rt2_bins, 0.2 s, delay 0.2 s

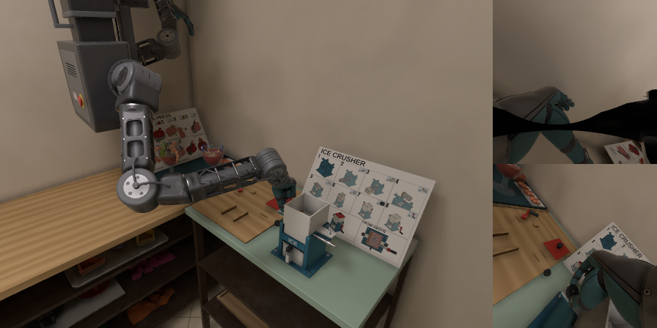R 352 -560 1018, 5 -11 -99, 92 39 1, 9, tips 9 30 125, 20 64 125, 7 44 70, -10 41 62. L 532 393 1544, 0 0 -100, -100 0 0, 96, tips 15 12 123, 21 -106 124, 4 -106 125, -13 -107 122. Base. Camera -263 -1113 1551, 58 70 -42, 77 -63 0

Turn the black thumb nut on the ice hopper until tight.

0 128 128 128 128 128 128 225 127 115 130 126 139 130 128 128 128 128 128 128 128 128 128 128 128 128 0 128 128 128 128 128 128 128 128 128 128 128 128 128 128 128
